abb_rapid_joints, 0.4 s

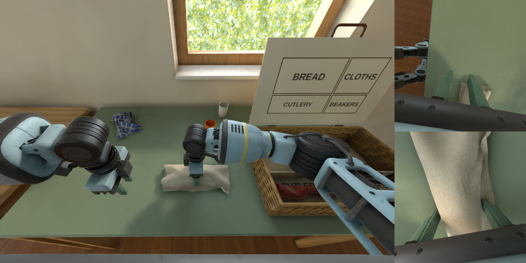R joints 99 12 -91 92 74 -87 -10, 457 4 22, -1 -1 -100, -100 0 1, 80. L joints 109 57 -87 135 87 -91 -12, 360 222 129, 0 0 -100, 100 1 0, 30. Torso joints 420. Base. Head 0 45. Camera 188 0 531, 71 0 -70, 0 -100 0
T_ROB_R: MoveAbsJ [98.7,11.9,-90.8,91.6,74.0,-86.7,-10.0], vmax, fine, tool0;
T_ROB_R: g_MoveTo 80.2;
T_ROB_L: MoveAbsJ [109.3,57.0,-87.0,134.7,86.5,-91.1,-11.6], vmax, fine, tool0;
T_ROB_L: g_MoveTo 30.3;
Set_torso [420.3];
Set_base [0.0,0.0,0.0];
Set_head [0.1,44.8];

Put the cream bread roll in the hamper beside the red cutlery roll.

T_ROB_R: g_MoveTo 74.2;
Set_base [0.0,-0.1,0.0];
Set_head [0.1,44.9];
